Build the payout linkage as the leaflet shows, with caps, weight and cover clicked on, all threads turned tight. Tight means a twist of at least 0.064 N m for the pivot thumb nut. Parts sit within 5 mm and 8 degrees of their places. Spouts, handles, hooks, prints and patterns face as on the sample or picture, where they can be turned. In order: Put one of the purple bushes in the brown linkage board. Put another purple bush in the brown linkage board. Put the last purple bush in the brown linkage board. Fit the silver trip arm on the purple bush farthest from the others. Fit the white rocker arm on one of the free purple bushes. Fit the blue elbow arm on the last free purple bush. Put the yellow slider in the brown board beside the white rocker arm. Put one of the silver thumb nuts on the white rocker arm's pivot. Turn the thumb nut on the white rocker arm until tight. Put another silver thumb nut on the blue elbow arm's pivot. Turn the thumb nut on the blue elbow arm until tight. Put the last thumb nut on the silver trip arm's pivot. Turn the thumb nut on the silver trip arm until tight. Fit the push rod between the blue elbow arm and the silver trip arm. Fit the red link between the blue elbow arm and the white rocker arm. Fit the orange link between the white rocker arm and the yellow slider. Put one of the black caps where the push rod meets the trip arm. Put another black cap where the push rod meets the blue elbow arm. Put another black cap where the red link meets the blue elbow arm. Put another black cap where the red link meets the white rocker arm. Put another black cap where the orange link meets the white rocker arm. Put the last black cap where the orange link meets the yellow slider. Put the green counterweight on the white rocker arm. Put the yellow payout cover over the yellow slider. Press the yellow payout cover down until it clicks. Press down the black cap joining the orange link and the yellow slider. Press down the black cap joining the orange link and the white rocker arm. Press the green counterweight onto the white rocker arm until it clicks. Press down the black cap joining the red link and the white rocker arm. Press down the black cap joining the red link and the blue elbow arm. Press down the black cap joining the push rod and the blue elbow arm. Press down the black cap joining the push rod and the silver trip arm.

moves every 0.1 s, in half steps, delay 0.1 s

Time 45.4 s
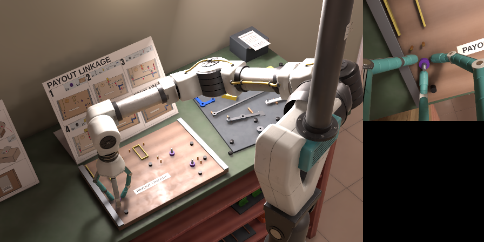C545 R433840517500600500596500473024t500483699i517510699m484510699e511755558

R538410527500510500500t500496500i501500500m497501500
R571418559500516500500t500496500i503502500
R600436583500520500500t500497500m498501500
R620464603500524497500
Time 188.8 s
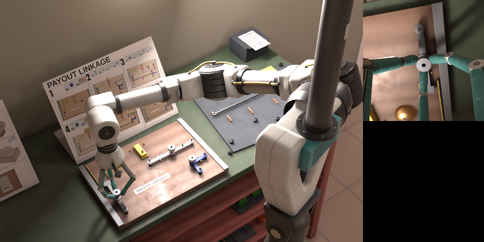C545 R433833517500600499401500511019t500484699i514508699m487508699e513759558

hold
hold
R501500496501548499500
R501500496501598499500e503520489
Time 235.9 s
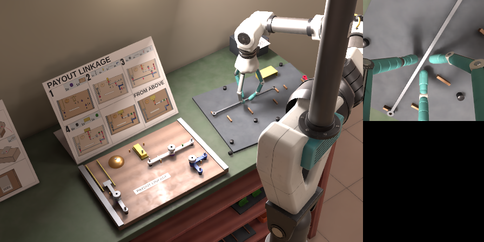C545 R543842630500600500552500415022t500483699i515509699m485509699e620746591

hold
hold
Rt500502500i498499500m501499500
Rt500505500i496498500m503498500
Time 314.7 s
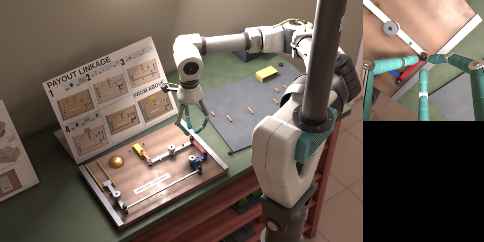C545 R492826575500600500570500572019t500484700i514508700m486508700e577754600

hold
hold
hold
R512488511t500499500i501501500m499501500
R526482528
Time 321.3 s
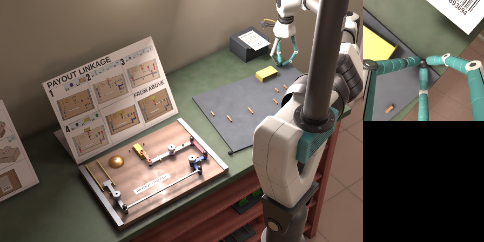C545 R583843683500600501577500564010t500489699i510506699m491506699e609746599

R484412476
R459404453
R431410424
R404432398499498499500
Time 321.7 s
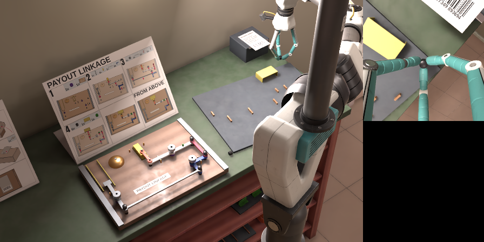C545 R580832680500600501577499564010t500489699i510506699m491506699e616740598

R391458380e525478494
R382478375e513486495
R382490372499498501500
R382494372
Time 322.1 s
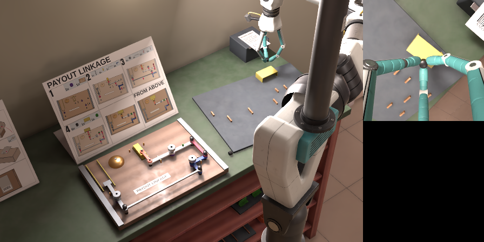C545 R563823663501600501577498564010t500489699i510506699m491506699e622735596

R382498372499496501500
R382498372
R380498373
R380496373497498500500
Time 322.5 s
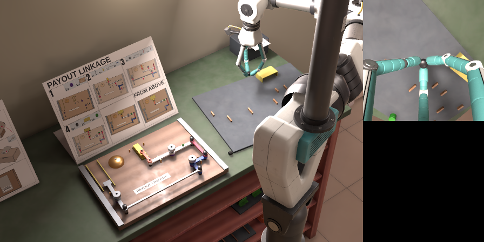C545 R544823643500600501576499566010t500489699i510506699m491506699e620736597

R380496373497496500500i492494497m508494497
R380496373
R380498373
R382498372499498501500
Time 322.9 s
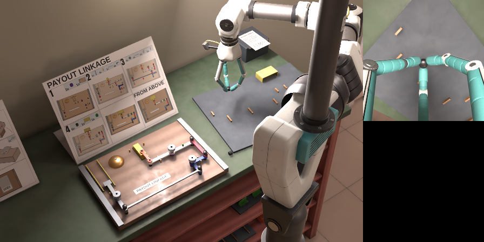C545 R524823622500600500574499567010t500488699i510505699m490505699e610741600

R380498373
R380496373500496500500
R380496373500496500500e381530501
R382496372500496500500
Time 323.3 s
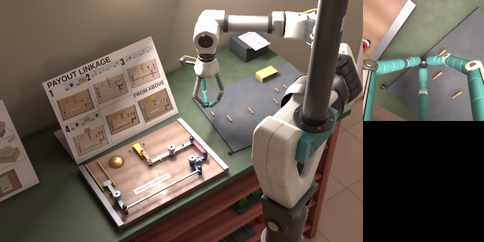C545 R504823602500600500574500568010t500488699i510505699m490505699e593748601

R382496375
R382498372500498500500
R380498373m509496497
R385500374501498501500
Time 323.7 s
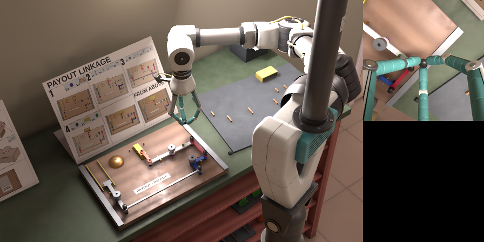C545 R485823581500600500572500569010t500488699i510505699m490505699e571753600

R389502381501498501500
R402510394
R417520410500498500500
R440532432500498500500
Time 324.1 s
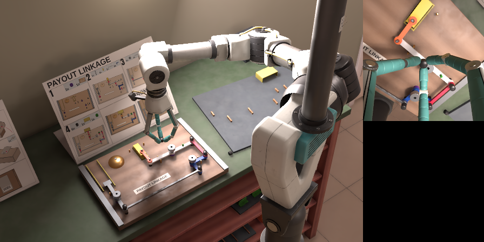C545 R466824562500600501572499570010t500488699i510505699m491506699e548756592

R463536457
R481532476500498503500
R493520490
R498508496
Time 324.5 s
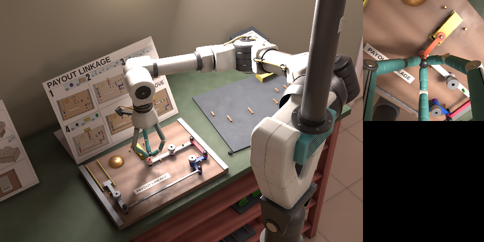C545 R458829553501600501571499570010t500488699i510505699m491506699e539759587

hold
R501498496500500500500
hold
R500498497
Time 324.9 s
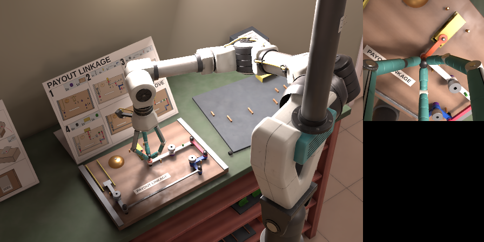C545 R457831553500600501571500571010t500488699i510505699m491506699e540760587

R500500500
R501502501
R501506501
R501510499
R500512497
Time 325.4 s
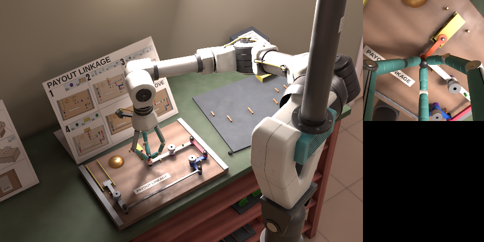C545 R457831553500600501571500571010t500488699i510505699m491506699e540760586

R500512497
R500510497
Ri491495497m508494497
hold
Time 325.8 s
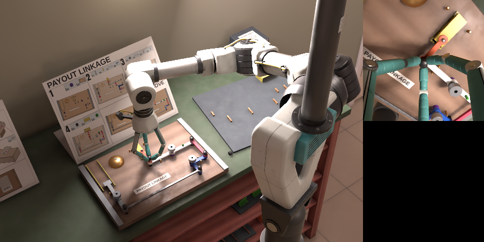C545 R457833553500600501571500571010t500488699i510505699m491506699e540761586

hold
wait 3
R501500499
hold
hold
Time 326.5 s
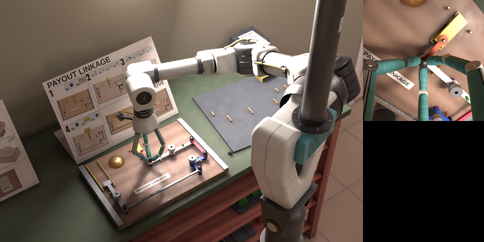C545 R457834553500600501571500571010t500488699i509506699m490505700e540761586

Rm509496497
hold
R500498497
hold
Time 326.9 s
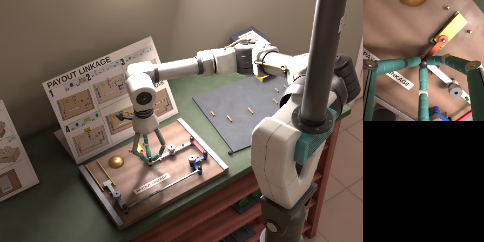C545 R457834554500600501571500571010t500488699i510506699m490505700e540761586

Rt500504499i496497498m505497498
Rt500501500i499500500m501500500
Rt500499500i501500500m499500500
Rt500498500i501501500m499501500
Rt500498500i502501500m498501500
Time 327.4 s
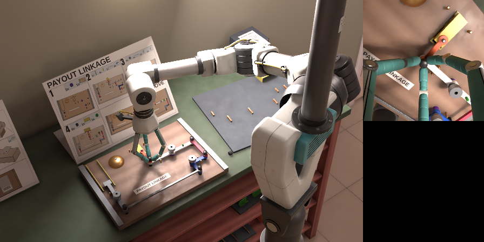C545 R457834554500600501571500571012t500487700i511506700m489506700e540761586

Rt500497500i502501500m498501500
Rt500498500i502501500m497502500
Ri502501500
hold
hold
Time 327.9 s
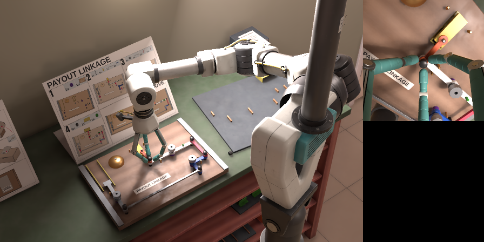C545 R457834554500600501571500571019t500484700i514508700m486508700e540761586

R500488497
R500468497
R514448500
R543438504500504500500
R581444513500508500500t500496500i503501500m498501500
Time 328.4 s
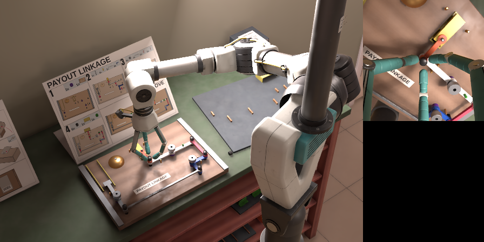C545 R458831554500600501571500571020t500484700i514508700m486508700e540759587

R619462522500510500500
R647480528499512499500
R659492529499514499500
R664498531499516499500
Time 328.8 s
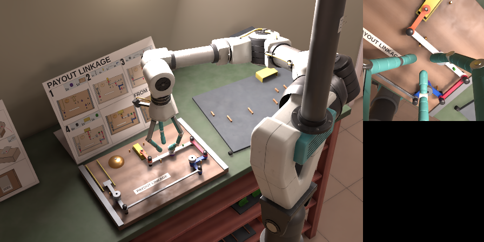C545 R471824556499600501574500568025t500480700i517509700m484509700e555757594

R663500528500518497500
R661506528500518497500
R652516525500518497500
R634530522500516497500
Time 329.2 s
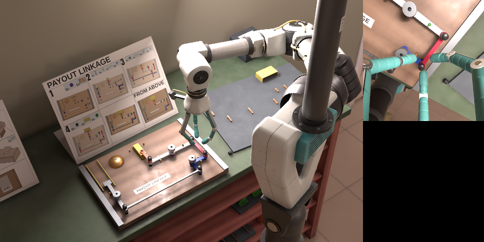C545 R498824562499600500579500561026t500480700i517509700m484509700e581754600

R605544517500514497500
R574552512499512499500
R544552506500512500500
R521542501500510500500
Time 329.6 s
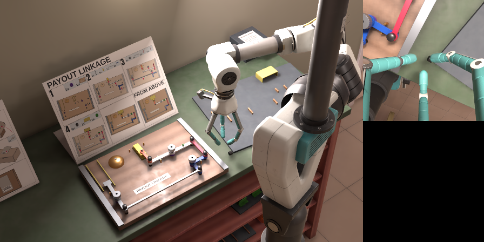C545 R520830566500600500585500553026t500480700i517509700m484509700e602751599

hold
R501510499
hold
hold
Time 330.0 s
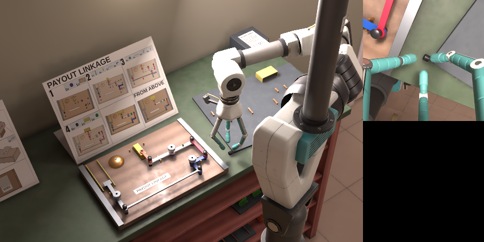C545 R523836566500600500587500549026t500480700i517509700m484509700e605752598

hold
R501506496
R500514494
R500520494500498500500
R498522496
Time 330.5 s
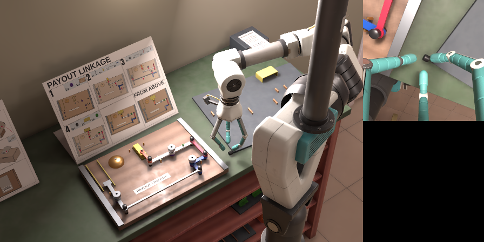C545 R523836567500600500587500549026t500480700i517509700m484509700e605752598

R499522499
R500522497
R500522497
R500522497
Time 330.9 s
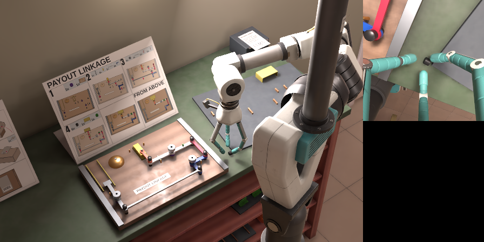C545 R523841566500600500587500550026t500480700i517509700m484509700e604754598

R500522497
R500520497
R500514497
hold
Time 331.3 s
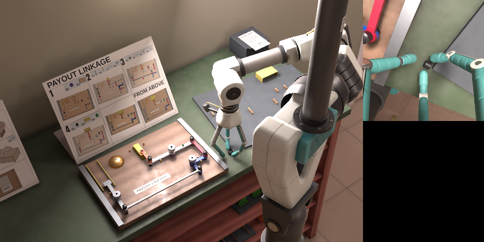C545 R523845566500600500587500550026t500480700i517509700m484509700e604755597

hold
Rt500503500i497498500m503498500
Rt500505500i495497500m505497500
Rt500505500i495497500m505497500
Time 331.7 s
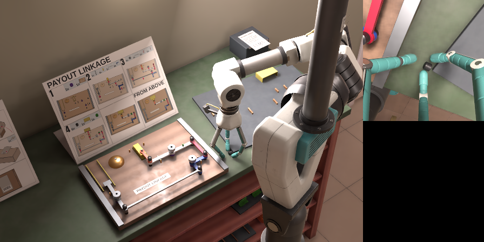C545 R523846566500600500587500550024t500481700i516509700m484509700e604756597

Rt500505500i495498500m504498500
Rt500502499i496498498m504498498
Rt500505498i491495496m509495496
Rt500509496i485492493m515492493
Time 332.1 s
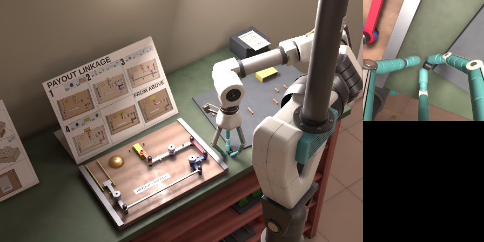C545 R523846566500600500587500550014t500487699i512506700m488507700e604756597

Rt500510496i483492493m517492493
hold
hold
R501482499t500505498m517494494
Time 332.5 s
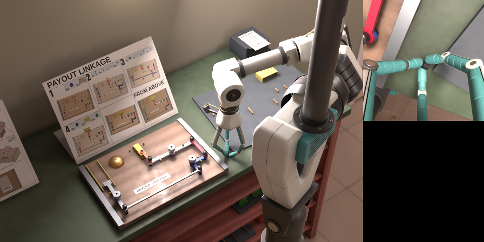C545 R523846566500600500587500550006t500493696i511503698m490503698e604756597

R501466499500500503500
R504450501495500511500i483494494
R509444503489500520500
R514442511482502530500i483495494
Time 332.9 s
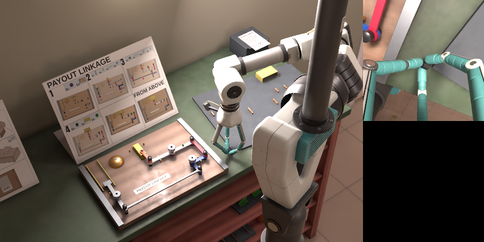C545 R523842566498600499587502550006t500493696i511503698m490503698e606754597

R522446518480502539500
R529456530474502547500
R535468539472500550500
R537482546472500550500t500505499
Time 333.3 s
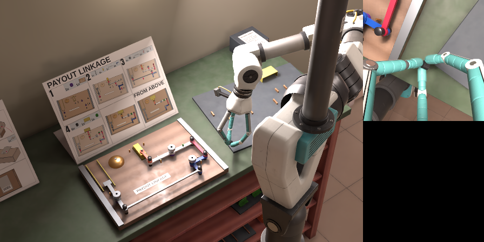C545 R524834568483598490585520548006t500493696i511503698m490503698e624742594

R534492549475502550500
R530502547477504547500
R525512543480504544500
R524520539481504540500m518494493
